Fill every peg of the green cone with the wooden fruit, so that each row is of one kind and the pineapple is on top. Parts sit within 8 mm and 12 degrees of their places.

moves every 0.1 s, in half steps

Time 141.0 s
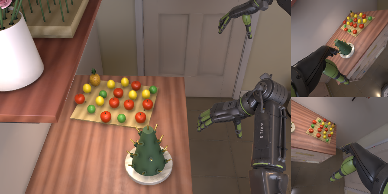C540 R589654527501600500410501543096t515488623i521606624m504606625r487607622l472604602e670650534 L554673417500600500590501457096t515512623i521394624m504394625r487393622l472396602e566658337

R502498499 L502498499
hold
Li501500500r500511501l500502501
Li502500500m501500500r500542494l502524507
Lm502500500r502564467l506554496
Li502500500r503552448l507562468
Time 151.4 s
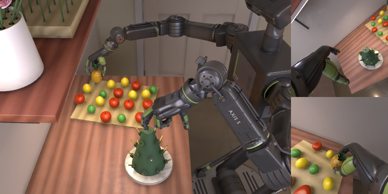C540 R439724558494594468401499514043t515516624i524574625m506575625r490540561l479540555e539682596 L511657407500600500599500488096t515511623i524395624m506395625r490460566l479461560e580658368

R548462413507476503500r500501497l500500498
R550464409507476503500e498488501
R550464409505478501500r500501497l500501498e492482495
R550464409504478500500
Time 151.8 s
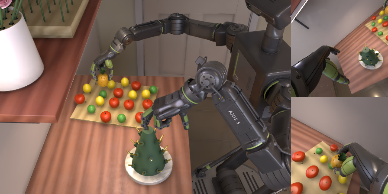C540 R449716539497596472400496497043t515516624i524574625m506574625r490541558l479540553e539679597 L511657407500600500599500488096t515511623i524395624m506395625r490460566l479461560e580658368

R549464407503478501500
R549466407503480501500r500501499l500501499
R549464407503480501500
R548464408502482499500
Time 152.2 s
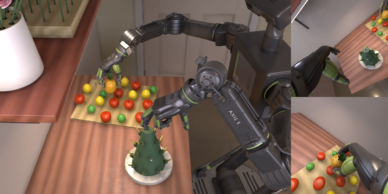C540 R460709519500597474402495482043t515516624i524574625m506574625r490542556l478541552e535677593 L511657407500600500599500488096t515511623i524395624m506395625r490460566l479461560e580658368

R548464408502482499500r499501499l500501499e473480463
R548462408501482497500
R548462408501482497500
R546462409499482498500
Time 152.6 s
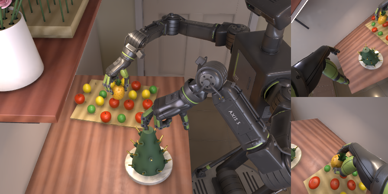C540 R470702499505597476405497469043t515516624i524574625m506574625r490543556l478542551e530673584 L511657407500600500599500488096t515511623i524395624m506395625r490460566l479461560e580658368

R545462412498484497500
R545462412498484497500
R546458409495482496500e477474439
R544458410495482496500
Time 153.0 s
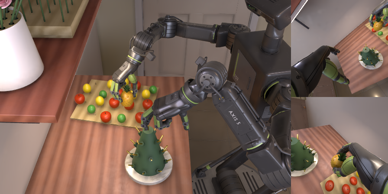C540 R480694479510596475410499457043t515516624i524574625m506574625r490543556l478542551e524669572 L511657407500600500599500488096t515511623i524395624m506395625r490460566l479461560e580658368

R544456410495482496500
R542458411495480496500
R541456412493480497500
R539456418493484497500
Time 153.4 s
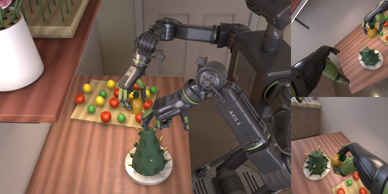C540 R489685460517595474417500444043t515516624i524574625m506574625r490543556l478542551e521665557 L511657407500600500599500488096t515511623i524395624m506395625r490460566l479461560e581658368

R538458423495488496500
R533462431496492498500e500470434
R528466441
R524472451
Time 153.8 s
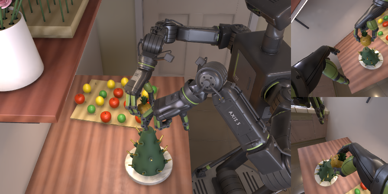C540 R497677444521594473421500439043t515516624i524574625m506574625r490543556l478542551e521659543 L511657407500600500599500488096t515511623i524395624m506395625r490460566l479461560e580658368

R515490470
R509504488
R503508498
hold
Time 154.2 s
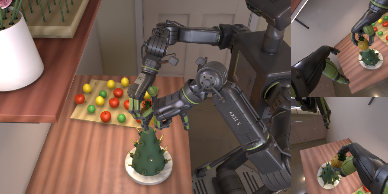C540 R499677439521594473421500439043t515516624i524574625m506574625r490543556l478542551e521658539 L511657407500600500599500488096t515511623i524395624m506395625r490460566l479461560e580658368

hold
hold
R503498501
hold
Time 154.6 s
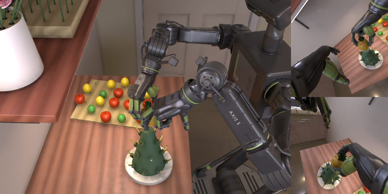C540 R499677439521594473421500439043t515516624i524574625m506574625r490543556l478542551e521658539 L511657407500600500599500488096t515511623i524395624m506395625r490460566l479461560e580658368

R502498503
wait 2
R503504505
R502510508501500502500
R502512508
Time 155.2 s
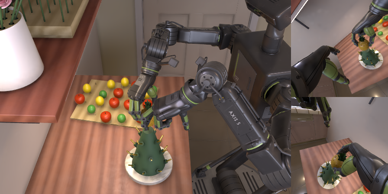C540 R499679439520594473421500439043t515516624i524574625m506574625r490543556l478542551e521659540 L511657407500600500599500488096t515511623i524395624m506395625r490460566l479461560e580658368

R503512505
R504514502
R504514502
R502516503
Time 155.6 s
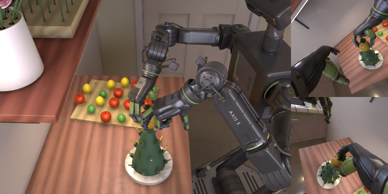C540 R499682440520594473421500439043t515516624i524574625m506574625r490543556l478542551e521661541 L511657407500600500599500488096t515511623i524395624m506395625r490460566l479461560e580658368

R501518502
R501518502
R502516503
R502508503
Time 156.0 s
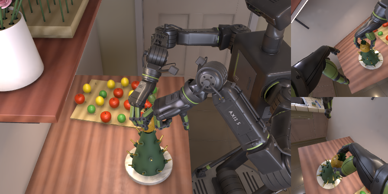C540 R499686440520594473421500439043t516516624i524574625m506574625r490543556l478542551e520664541 L511657407500600500599500488096t515511623i524395624m506395625r490460566l479461560e580658368

hold
hold
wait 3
R500498504
hold
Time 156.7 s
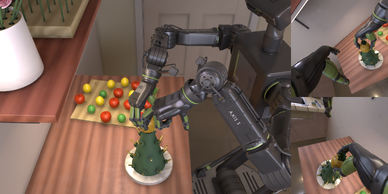C540 R499687440520594473421500439043t516516624i524574625m506574625r490543556l478542551e520664541 L511657407500600500599500488096t515511623i524395624m506395625r490460566l479461560e580658368

hold
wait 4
R502496503t500510499i500495499m500495499
Rt499500500i500499500m500499500
R502494503t500498500i500502500m500502500
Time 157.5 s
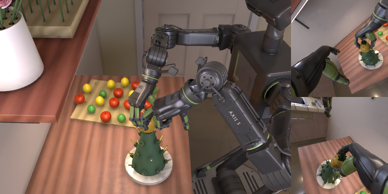C540 R499687440520594473421500439044t516515624i524574625m507575625r490543556l478542551e520664542 L511657407500600500599500488096t515511623i524395624m506395625r490460566l479461560e580658368

Rt500496500i500504500m500504500
R502492503t500491500i500512500m500512500r500499502l500499501
R502488503i499512500r500498506l501497503
R504476502t500496500i499508500m500507500r500499504l501498506
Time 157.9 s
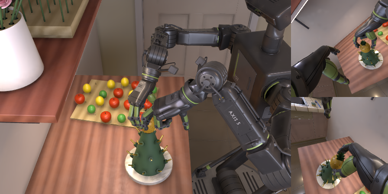C540 R499685440520594473421499439062t515507625i524584625m507585626r490541558l478541552e521663541 L511657407500600500599500488096t515511623i524395624m506395625r490460566l479461560e580658368

R500466504r500499503l501499503
R488470519501500502500t500501500r500499505l500500502
R474486534502502503500l500500502
R459514553506508506500r500500504e499500533
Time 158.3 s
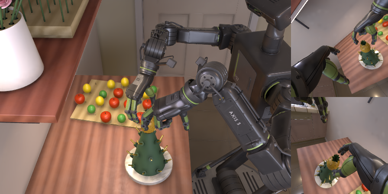C540 R496680443519595474420499440065t515507624i523587625m507586626r490540564l478540556e521661543 L511657407500600500599500488096t515511623i524395624m506395625r490460566l479461560e580658368

R450540565510512508500
R445552571512512512500r500500501l501500502
R443556572513512511500
R443554572513512511500
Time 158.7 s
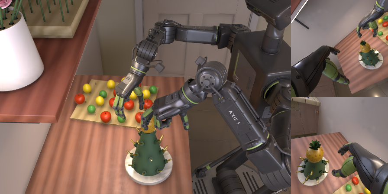C540 R483691458510598481415498447065t515507625i523587625m507586626r490540566l479540558e520664552 L511657407500600500599500488096t515511623i524395624m506395625r490460566l479461560e580658368

R443552572512512512500l500500501
R440550576512510512500
R440548578512508512500e505516535
R440544578512508512500e506512534
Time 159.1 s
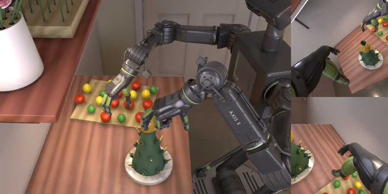C540 R469702473500599489412495453065t515507625i523587625m507586626r490540566l478540559e521669561 L511657407500600500599500488096t515511623i524395624m506395625r490460566l479461560e580658368

R439542577512508512500e508514528
R439542577512508512500e507514526
R437538578512506512500
R437536578512506512500
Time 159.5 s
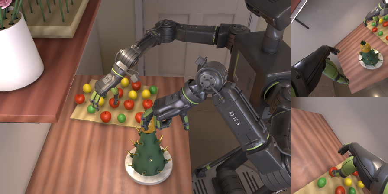C540 R455712490492600498410492457065t515507625i523587625m507586626r490540566l478540559e523672567 L511657407500600500599500488096t515511623i524395624m506395625r490460566l479461560e580658368

R436534580513506513500
R436532580513504513500
R435528581514504515500
R437528578513504518500
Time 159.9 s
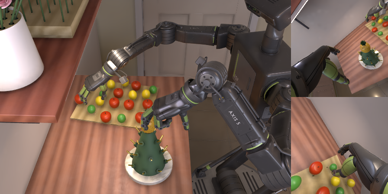C540 R440719507482598508410487460065t515507625i523587625m507586626r490540566l478540559e524675570 L511657407500600500599500488096t515511623i524395624m506395625r490460566l479461560e580658368

R439524577513504518500e500508500
R443520572515504517500
R449518566515504517500
R458518554512502516500
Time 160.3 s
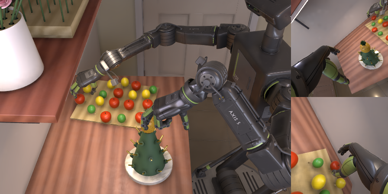C540 R426724523471594518410480460065t515507625i523587625m507586626r490540566l478540559e524677570 L511657407500600500599500488096t515511623i524395624m506395625r490460566l479461560e580658368

R464514545508502514500
R478516530505500509500
R490518518
R496512509501500502500
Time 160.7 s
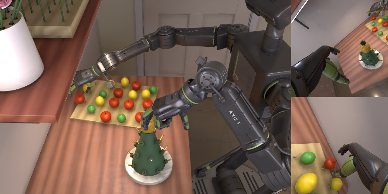C540 R420728530465591522412476460065t515507625i523587625m507586626r490540566l478540559e524680568 L511657407500600500599500488096t515511623i524395624m506395625r490460566l479461560e580658368

hold
hold
hold
R503498501
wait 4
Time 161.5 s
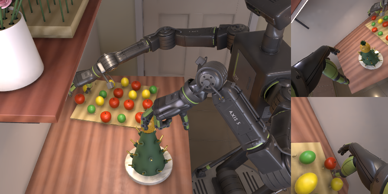C540 R420729530465591523412476460065t515507625i523587625m507586626r490540566l478540559e524681568 L511657407500600500599500488096t515511623i524395624m506395625r490460566l479461560e580658368

R503512501t500505500i500495500m500495500
R501526502
R502534503i500495500m500495500
R501530502t500504500i500495500m500495500
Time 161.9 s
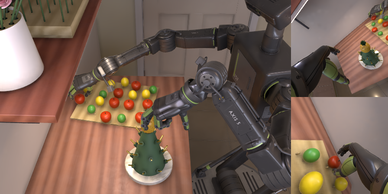C540 R419735530465591523412476460055t515511625i523582625m507581626r490540566l478540559e524683567 L511657407500600500599500488096t515511623i524395624m506395625r490460566l479461560e580658368

R503524501t500504500i500495500m500495500
R504514502i500495500m500494500
R504504502t499504500i500495500m500494500
R503500501t499504500i500495500m500494500
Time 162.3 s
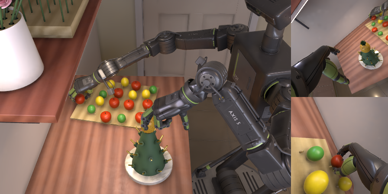C540 R420738530465591523412476460045t515515625i523575625m507575626r490540566l478540559e524685566 L511657407500600500599500488096t515511623i524395624m506395625r490460566l479461560e580658368

Rt499500500i500495500m500499500
Rt500501500i500499500m500499500
Rt501509499i500498500m500496499r500500499l501500499
R504496502t502517498i500495499m500492498r500500497l500500497
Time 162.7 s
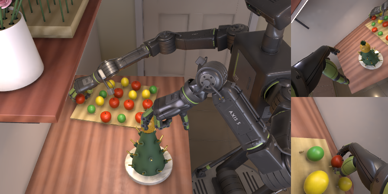C540 R419738530465591523412476460043t515516625i524574626m507574626r490540565l479540559e524685566 L511657407500600500599500488096t515511623i524395624m506395625r490460566l479461560e580658368

R504482502t502521496i499492498m499490497l501500497
R504464500t502518497i499491498r500500497
R514454485t501517497m500489497r500500497l501501498
R526456466498498497500t501514498i499493499m500491498l501500498e496474505
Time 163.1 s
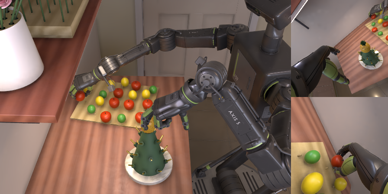C540 R421731528465591522412476460041t515517625i524573625m506573626r490540562l479540555e524683568 L511657407500600500599500488096t515511623i524395624m506395625r490460566l479461560e580658368

R537466445497496490500r500500497l500500498e495474496
R545472431492494484500r500501497l500500498
R551480422489492478500l500500498
R552480420488492477500t500516497i500493499r500501498l500501498
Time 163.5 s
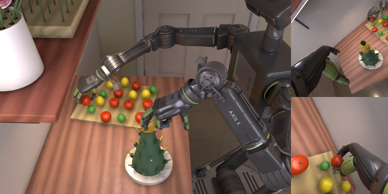C540 R432726512476596515411485457041t516517625i523573625m506573626r490540558l479540553e523678567 L511657407500600500599500488096t515511623i524395624m506395625r490460566l479461560e580658368

R553484417488492477500t500515498r500501498l500501498
R551486418489490478500
R551486418489490478500i499493499r500501499l500501499e494490464
R550488416488490479500e490488457
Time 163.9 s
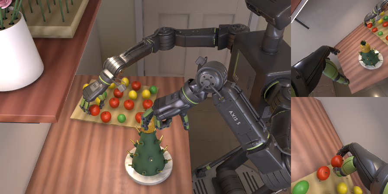C540 R443724494491599506413496451041t515517625i524572625m506573626r490541557l478541551e522677560 L511657407500600500599500488096t515511623i524395624m506395625r490460566l479461560e580658368

R549488415489490481500t501516497r500501499e494496455
R550494416489490481500t501515498i499494499r499501499e494504452
R550490416488490479500
R548494417488488479500r500501500
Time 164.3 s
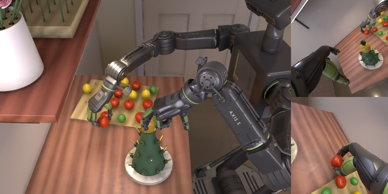C540 R454722474506600498417504444041t515516625i524572625m506573626r490542556l478542551e520676550 L511657407500600500599500488096t515511623i524395624m506395625r490460566l479461560e580658368

R546494417487486482500
R544496418487486482500
R537498426487486482500
R532498434485484483500
